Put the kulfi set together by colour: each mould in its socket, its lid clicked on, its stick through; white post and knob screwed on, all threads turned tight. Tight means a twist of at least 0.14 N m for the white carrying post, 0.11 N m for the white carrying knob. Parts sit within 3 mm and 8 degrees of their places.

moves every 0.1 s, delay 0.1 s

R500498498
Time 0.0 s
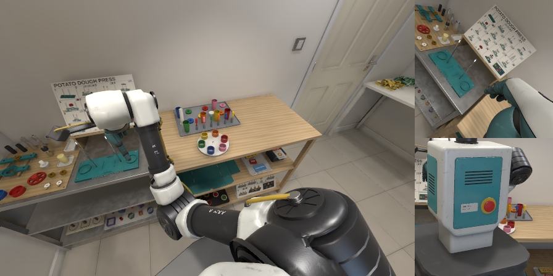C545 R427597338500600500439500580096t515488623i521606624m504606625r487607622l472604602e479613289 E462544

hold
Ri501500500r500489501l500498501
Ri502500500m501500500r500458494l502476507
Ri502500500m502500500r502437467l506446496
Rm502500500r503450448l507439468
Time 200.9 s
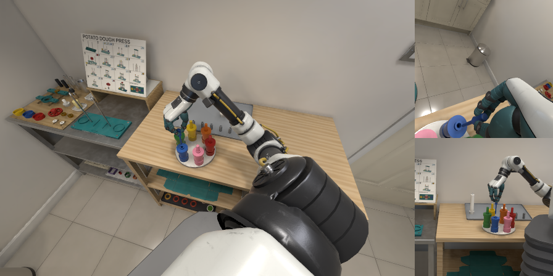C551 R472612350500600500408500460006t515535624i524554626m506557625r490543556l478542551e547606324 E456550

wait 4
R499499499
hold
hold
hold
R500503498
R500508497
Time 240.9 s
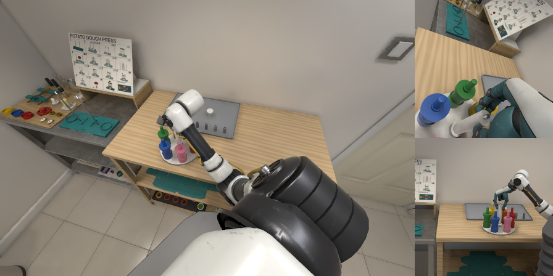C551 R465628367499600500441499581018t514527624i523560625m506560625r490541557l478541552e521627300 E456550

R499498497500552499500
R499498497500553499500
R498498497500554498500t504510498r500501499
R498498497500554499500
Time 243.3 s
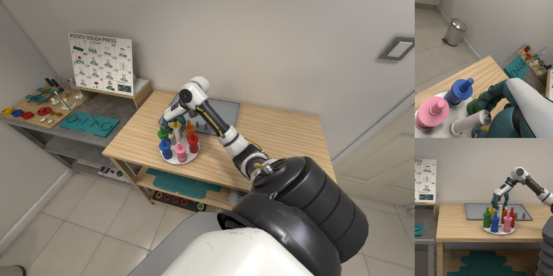C551 R465628366500600500401500485028t515525624i523568626m506568625r490540566l478539560e535615317 E456550

R499498499499467500500t500503500i500494500m500495500
R499497499500484500500t500499500i500494500m500495500
Rt500499500i500494500m500495500
Ri500499500m500495500
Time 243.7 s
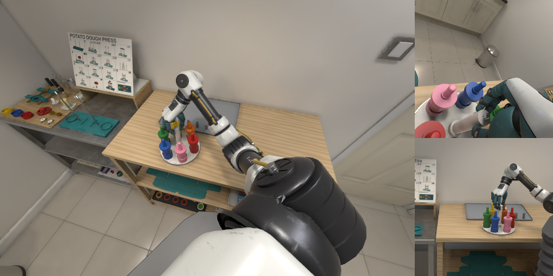C551 R465628366500600500415500448021t515525624i524562626m506562625r490540566l478539560e527611323 E456550

Rm500495500
Rt500502500i500497499m500500499
Rt500507499i500494499m500498499r500500499l500501499
R501499499500513500500t501511498i499492498m500496498r500500497l501500497
R501499499500532500500m500495498l501501497
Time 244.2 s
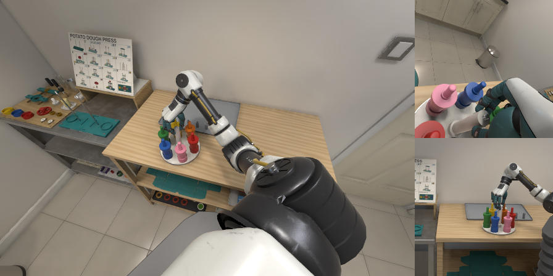C551 R465628366500600500415500448019t515526624i524561626m506560625r490540566l478539559e526611323 E456550

R501499498500547500500t501508498i499494498m500497498r500500497
R501499498500553500500t502508498m500496498r500500497l501501498
R500499498500554500500t503509498i498493498m500495498l500500498
R499498498500554500500t503510498m500494498r500500497l500500498
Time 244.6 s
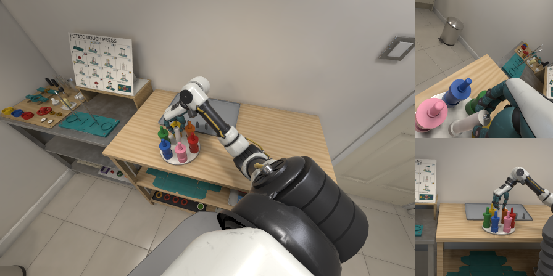C551 R465628367500600500400500507018t514527624i525560626m506560625r490540561l479540556e536616317 E456550

R499498498500553500500l500500498
R500498497501553500500t504510498r500501497l500501498
R500498497501552500500i499492497l500501498
R499499497500552499500
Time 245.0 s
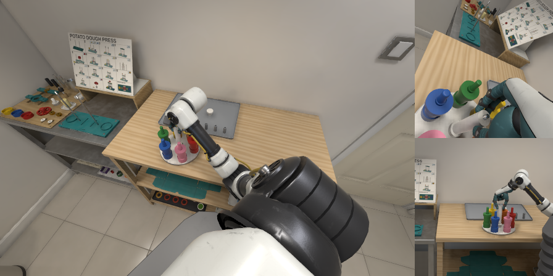C551 R465628367499600500429499571018t514527624i524560626m506560625r490541558l479540553e526626303 E456550

R499499497499552499500r500501498l500501498
R499498497500552499500
R499498496500553499500
R498498496500554499500t505510498r499502499
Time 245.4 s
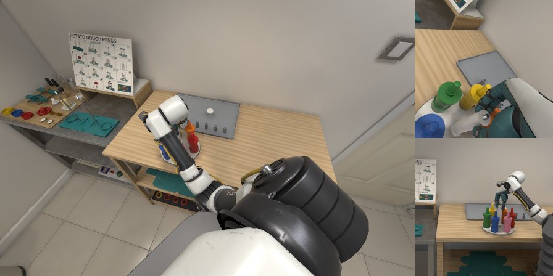C551 R466628367499600500491500600017t514527624i524560626m506560625r490542556l478542551e504628290 E456550

R498498497500554499500
R497498497500554499500
R497498497500545500500t503505499i499495499m500497499r500499500
R497498497500528500500t500501500i500499500m500499500
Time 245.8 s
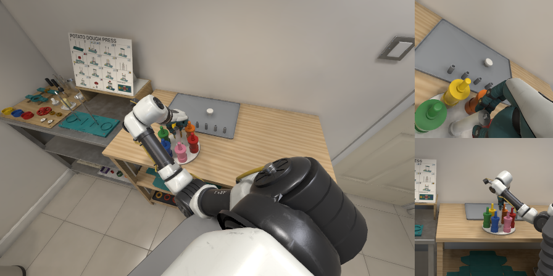C551 R466628367500600500552500586017t514528624i525560626m506560625r490543556l478542551e489622289 E456550

R497499498500503500500t500498500i500502500m500502500
R497499498499476500500t500496500i500504500m500503500
R498499498499456500500t500492500i500510499m500509499r500499502l500499501
R499498498500448500500t501496500i500510499m500509499r501497503l500499504
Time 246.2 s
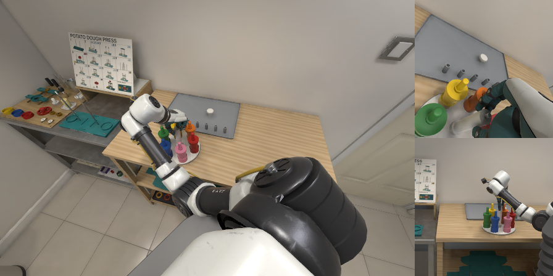C551 R466628367500600500561500579023t514526624i525563626m506564626r490542556l478542551e488621290 E456550

R500498498501446500500t501500500i499506499m500507499r500499506l500499503
R501498499501447501500i499501500m500501500l501499505
R500498499500447501500r500500503
R500498499500448500500i500499500r500500502l500500503
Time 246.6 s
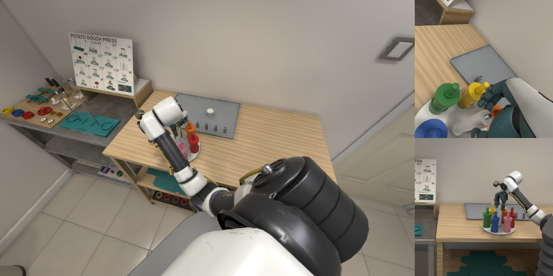C550 R465628367500600500495500600034t515523624i524572625m506572625r490540561l478540555e500627288 E456550

R500498498500448500500i500499500r500500502l500500502
R500499498500449501500r500500502
R500499498499449501500r500500502
R500498498499448501500r500500502l501500501
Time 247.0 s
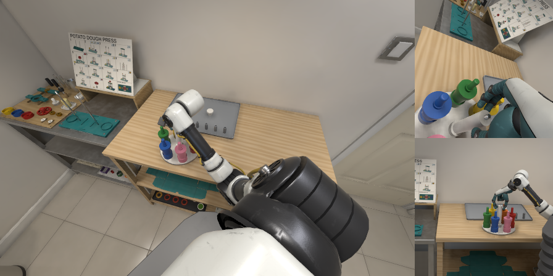C550 R465628367500600501425500567032t515523624i524570625m506571625r490540564l478540558e522627300 E456550

R500498499499447500500
R499498499499447501500l500499501
R499498499499447501500t500505500i500495500m500495500
R500498500499447501500
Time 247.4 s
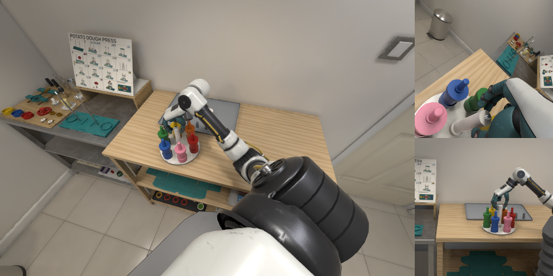C551 R465628366501600501401501510032t515523624i524570625m506571625r490540566l479539559e535618315 E456550

R500498500499452500500i500495500m500495500
R499498499499469500500t500499500i500495500m500495500
R499498498500485500500i500495500m500495500
R500498499500496500500i500494500m500495500
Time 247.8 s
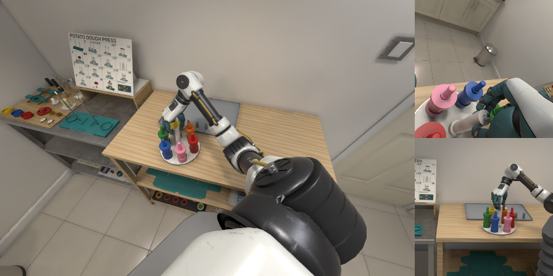C551 R465628366500600500413500451023t515526625i524564626m506565625r490540566l478539560e527611322 E456550

R501498499i500494500m500495500
Ri500499500m500495500
Rt500504499i499497499m500499499
Rt501509498i499496498m500498498r500500499l501500499
R501498499500514500500t501512498i499494498m499496498r500500497l501501497
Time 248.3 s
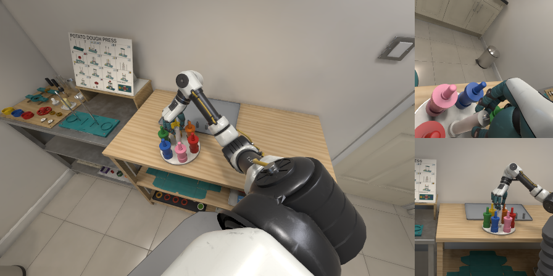C551 R465628366500600500415500448020t515525624i524560626m507560626r490540566l478539560e526611323 E456550

R501498499500534500500t500508498m499496498
R501498498500549500500r500500497l501500497
R500498498500553500500t501508498m500495498r500500497l500500498
R499498498501554500500i498493498m500494498l500500498
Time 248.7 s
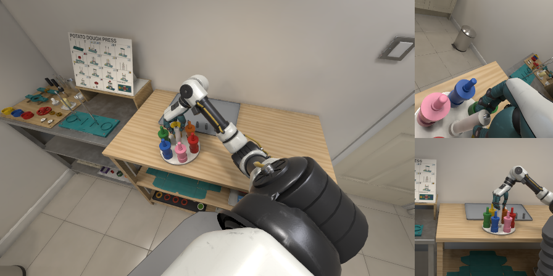C551 R465628366500600500400500491018t513527624i525560626m506561625r490540562l479539556e535614319 E456550

R499498498501553500500t504510498m500493497r500500497l500500498
R499498498500553500500l500501498
R500498498500552500500r500501497l500501498
R500498498500552500500l500501498
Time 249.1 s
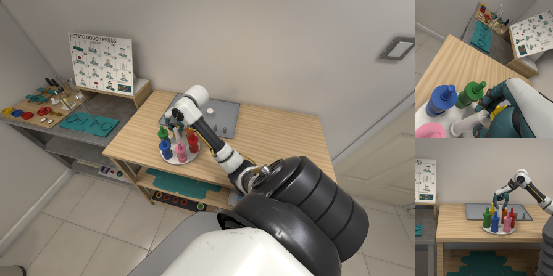C551 R465628367499600500419500559018t514527624i524560626m506560625r490540559l479540553e531623306 E456550

R499498497500552499500l500501498
R499498497500552499500r499501499
R499498497500552499500
R499498497500553499500
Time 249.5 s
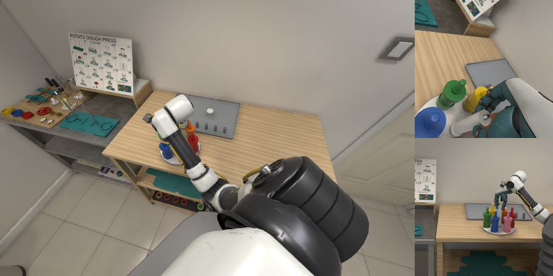C551 R466628367499600500476500597018t514527624i524560626m506560625r490541557l478541551e509629292 E456550

R498498497500554498500i499492498r500501499
R498498497500554499500
R498498497500554499500
R498498497500544499500t502505499i499496499m500497499
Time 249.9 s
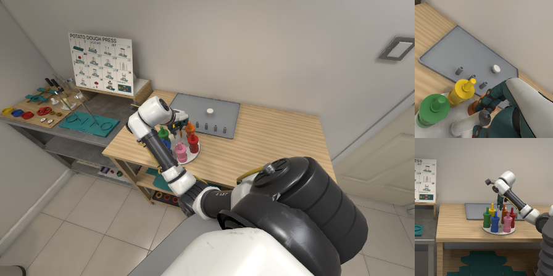C551 R466629367500600500546500589018t514527624i525560626m506560625r490542556l478541551e492624287 E456550

R497498497500526499500t501500500i499500500m500499500
R497498497499500500500t500498500i500502500m500502500
R498499497499473500500t500496500i500504500m500503500
R499499498499454500500t500493500i500511499m500508499r500499502l500499501
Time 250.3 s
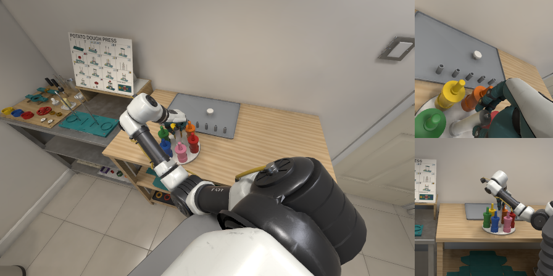C551 R466628367500600500566500575021t514526624i524562627m506563626r490542556l478541551e487620291 E456550

R499499498500447500500t501497500i500511498m500508499r500497503l501497503
R499498499500446501500t501500500i499506499m500507499r500499506l501498505
R500498499500447501500i499500500m500502500r500499504l500499503
R500498499501447500500m500499500r500500503l500500502
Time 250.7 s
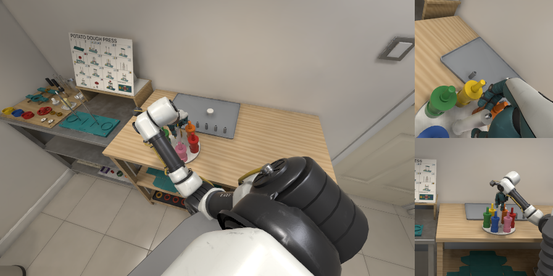C550 R465629367500600500510500599034t514522624i524572625m506571625r490540560l479539554e497626287 E456550

R500498498501448500500r500500502l500500502
R500498498500449500500r500500502
R500498498499449501500r500500502l501500502
R499499498499448501500r500500502l501500502
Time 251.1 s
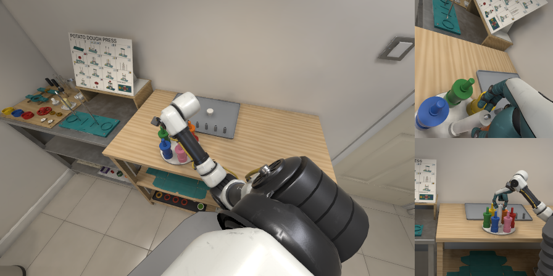C550 R465629367501600501437500578032t515523624i523570625m506570625r490540564l478539557e516628296 E456550

R499499498499447501500r500500502
R500499498499447500500
R500498499499447500500l500500501
R500497499499447500500t500504500i500495500m500496500
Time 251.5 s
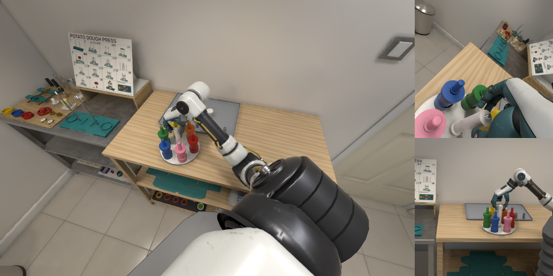C551 R465629366501600501402501517032t515523624i523570625m506570625r490540566l479539559e535620311 E456550

R499497500499447501500
R499497500499453501500t500504500i500495500m500496500
R499498499499470501500t500503500i500495500m500496500
R500498499499487500500t500498500i500495500m500496500
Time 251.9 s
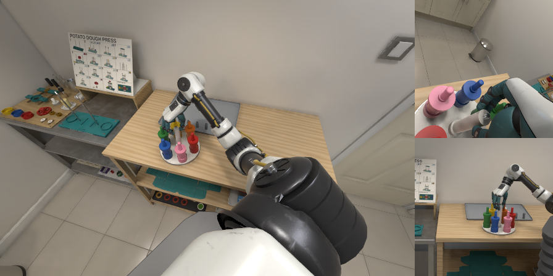C551 R465628366500600500411500454024t515526624i523565625m506566625r490540566l479539560e529612321 E456550

R501498498500496500500i500495500m500496500
Rt500499500m500496500
Ri500500499m500496500
Rm500496500
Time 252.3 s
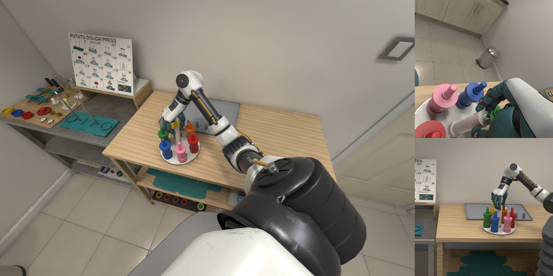C551 R465628366499600500415499448021t515525624i524562625m506561625r490540566l479539560e527611323 E456550

Rt500503500i500497500m500499500
Rt500508499i499494500m500498499r500500498l500501498
R500499499500509500500i499494499r500500497l501500497
R500499499500529499500t501508498m500497498r500500497l501500497
R500499499500548499500i499495498m500496498r500500497l501500497
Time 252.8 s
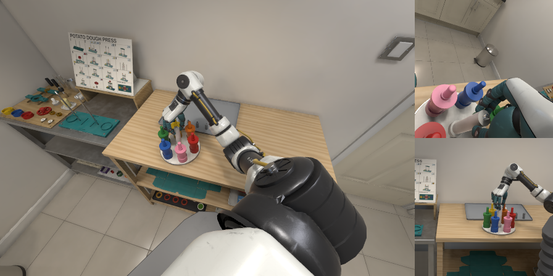C551 R465628366500600500411500454019t514526624i524560626m506561625r490540564l479539557e527611323 E456550

R500499499500558500500t502509498i499494498r500500497
R500499499501559501500t502509498i499493498m500495498r500500497l500500498
R500498498501556501500t502510498r500500497l500500498
R499498498501553500500l500501498
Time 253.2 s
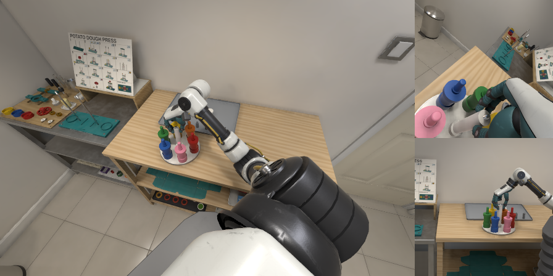C551 R465629367500600500404500527018t514527624i524560626m506561625r490540560l479539555e536618314 E456550

R499498498500553500500r500501497l500501498
R499498498500552500500
R499499498500552499500
R499499497500553499500t504510498r500501499l500501499
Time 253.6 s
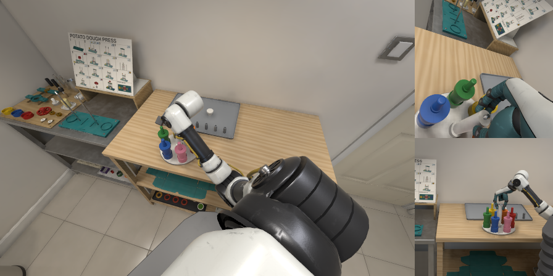C551 R465628367499600500444499583018t514527624i524560626m506561625r490541557l479540552e520628299 E456550

R499498497500556499500
R499498497500557499500
R499499497500559499500r499501499l500501499
R498499497500559499500
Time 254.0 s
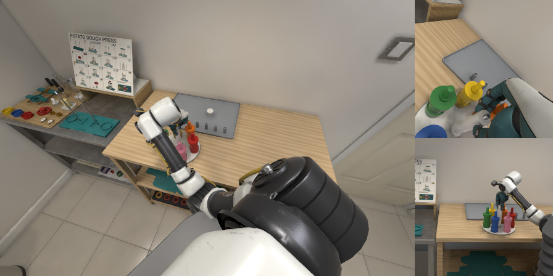C551 R466629367499600500506500600018t514528624i524560626m506561625r490541557l478541551e498627287 E456550

R498498497500549499500t502505499i499496499m500497499r500501500
R498498498500529499500t500499500i500499500m500499500r501499501l500499501
R498499498499500499500t500497500i500502500m500502500
R498499497499470500500t500496500i500504500m500504500
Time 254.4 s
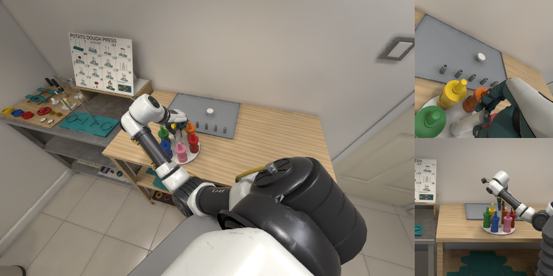C551 R466628367500600501564499577019t514527624i524561626m507562626r490542556l478542551e488621290 E456550

R499499497499449500500t501493500i500511499m500508499r500499502l500500501
R500498498500442500500t501498500i499510499m500508499r499499504l501498503
R500498499501442500500i499505500l501498505
R499498499501444501500m500501500r500500506l500500504
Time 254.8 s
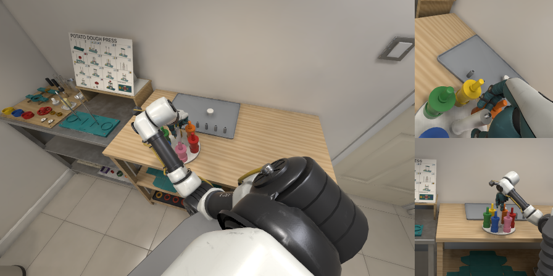C550 R466629367501600500505500600034t514522624i524571625m507571625r490540560l478540554e496626287 E456550

R499498499500445501500i500499500m500499501l500500502
R500498499500446500500r500501503l500500502
R500498498500448500500r500500502
R500498498499449501500l500500502
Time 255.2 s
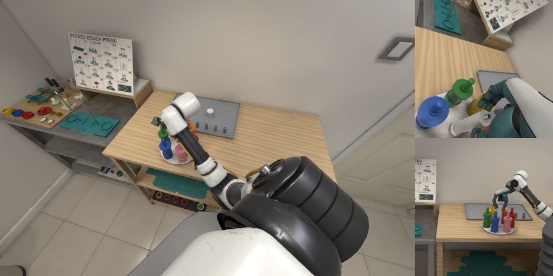C550 R465629367501600501444500583033t515523624i523571625m507571625r490540565l478539557e516628296 E456550

R499498498499448501500
R500499498499447500500l501500501
R499498499499444500500t500502500i500498500m500497500
R500498500499441500500t500505500i500495500m500494500
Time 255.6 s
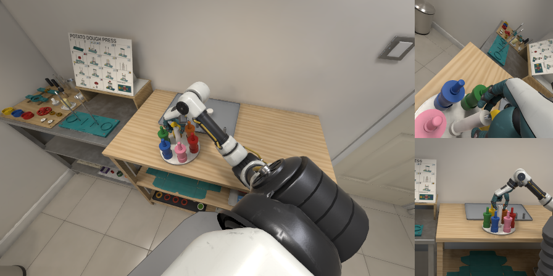C551 R465629366501600501401501517032t515523624i524571625m507570626r490540566l479539559e535620311 E456550

R499498500498442501500
R499497499498456501500t500504500i500495500m500494500
R499497499499475501500t500501500i500495500m500494500
Rt500499500i500495500m500494500
